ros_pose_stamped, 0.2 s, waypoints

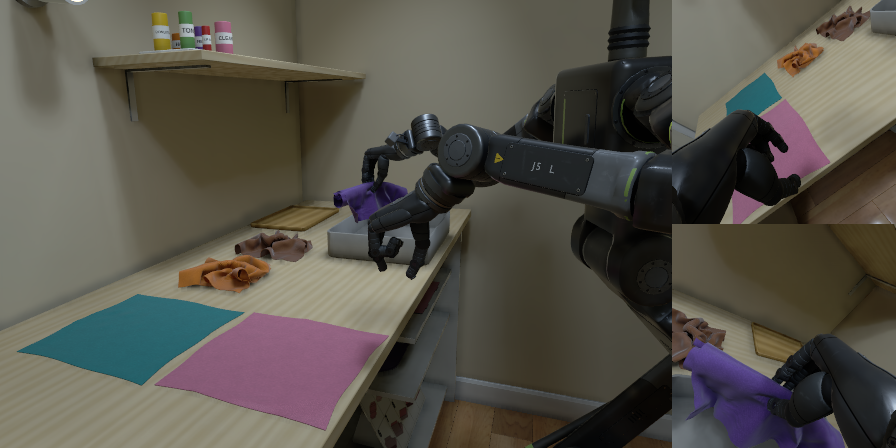R 479 -356 978, 33 -19 -92, 69 -62 37, 11, tips 15 24 125, 23 50 125, 3 50 127, -13 56 121, -28 49 109. L 425 242 943, 3 -13 -99, -90 42 -9, 19, tips 15 -23 124, 16 -70 125, 6 -43 74, -10 -40 66, -21 -39 59. Base. Camera 455 973 1191, 8 -97 -24, -100 -8 -2
right_pose: {position: {x: 0.4786, y: -0.3560, z: 0.9780}, orientation: {x: 0.894, y: 0.404, z: 0.111, w: 0.159}}
right_gripper: {position: 0.0109}
right_thumb: {thumb_x: 0.0149, thumb_y: 0.0240, thumb_z: 0.1252}
right_index: {index_x: 0.0227, index_y: 0.0502, index_z: 0.1254}
right_middle: {middle_x: 0.0030, middle_y: 0.0497, middle_z: 0.1268}
right_ring: {ring_x: -0.0127, ring_y: 0.0556, ring_z: 0.1211}
right_little: {little_x: -0.0276, little_y: 0.0486, little_z: 0.1088}
left_pose: {position: {x: 0.4252, y: 0.2416, z: 0.9429}, orientation: {x: 0.533, y: -0.843, z: 0.065, w: 0.023}}
left_gripper: {position: 0.0188}
left_thumb: {thumb_x: 0.0152, thumb_y: -0.0230, thumb_z: 0.1242}
left_index: {index_x: 0.0155, index_y: -0.0703, index_z: 0.1250}
left_middle: {middle_x: 0.0062, middle_y: -0.0433, middle_z: 0.0740}
left_ring: {ring_x: -0.0097, ring_y: -0.0405, ring_z: 0.0660}
left_little: {little_x: -0.0213, little_y: -0.0388, little_z: 0.0592}
base: {forward: 0.0000, left: 0.0000, turn_left: 0.000}

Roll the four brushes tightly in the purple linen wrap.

right_pose: {position: {x: 0.4783, y: -0.3558, z: 0.9784}, orientation: {x: 0.891, y: 0.409, z: 0.111, w: 0.162}}
right_gripper: {position: 0.0000}
right_thumb: {thumb_x: 0.0162, thumb_y: 0.0411, thumb_z: 0.1212}
right_index: {index_x: 0.0207, index_y: 0.0426, index_z: 0.1226}
right_middle: {middle_x: 0.0043, middle_y: 0.0444, middle_z: 0.1239}
right_ring: {ring_x: -0.0129, ring_y: 0.0549, ring_z: 0.1213}
right_little: {little_x: -0.0277, little_y: 0.0500, little_z: 0.1092}
left_pose: {position: {x: 0.4250, y: 0.2417, z: 0.9430}, orientation: {x: 0.538, y: -0.840, z: 0.064, w: 0.026}}
left_gripper: {position: 0.0191}
left_thumb: {thumb_x: 0.0153, thumb_y: -0.0231, thumb_z: 0.1241}
left_index: {index_x: 0.0156, index_y: -0.0708, index_z: 0.1250}
left_middle: {middle_x: 0.0061, middle_y: -0.0440, middle_z: 0.0742}
left_ring: {ring_x: -0.0098, ring_y: -0.0406, ring_z: 0.0657}
left_little: {little_x: -0.0210, little_y: -0.0388, little_z: 0.0592}
base: {forward: -0.0069, left: -0.0174, turn_left: 0.048}
